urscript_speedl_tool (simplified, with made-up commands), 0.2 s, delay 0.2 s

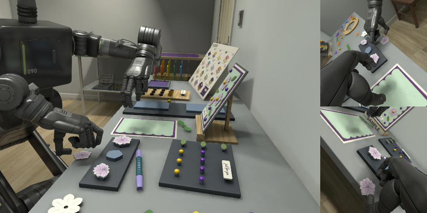R -193 310 528, 17 99 4, 95 -17 27, 29, tips 16 16 107, 16 78 108, 6 43 75, -10 40 66, -22 39 59. L -80 222 706, -1 100 -4, 28 4 96, 66, tips 15 -6 125, 24 -87 125, 6 -87 125, -10 -40 66, -21 -39 59. Base. Camera 325, 1 32 95, 100 -3 0

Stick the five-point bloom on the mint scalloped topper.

right: speedl(in_tool([0.003, 0.000, 0.006, 0.15, 0.03, -0.62]), a=5)
right: rq_move(177)
right: set_thumb([0.000, 0.000, 0.000])
right: set_index([0.000, 0.000, 0.000])
right: set_middle([0.000, 0.000, 0.000])
right: set_ring([0.000, 0.000, 0.000])
right: set_little([0.000, 0.000, 0.000])
left: speedl(in_tool([0.000, 0.000, 0.000, 0.00, 0.00, 0.00]), a=5)
left: rq_move(80)
left: set_thumb([0.000, 0.000, 0.000])
left: set_index([0.000, 0.000, 0.000])
left: set_middle([0.000, 0.000, 0.000])
left: set_ring([0.000, 0.000, 0.000])
left: set_little([0.000, 0.000, 0.000])
set_base([0.000, 0.000, 0.00])
